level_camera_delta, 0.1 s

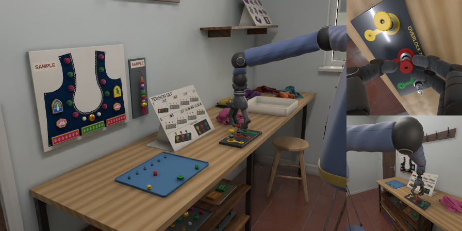R 339 514 1595, 0 100 -1, -41 1 91, 27, tips 0 -25 158, 15 24 160, -15 24 160. Camera 581, -1 26 96, 100 4 0

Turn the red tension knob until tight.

R501500500500454500501t500499501i500501500m500500500
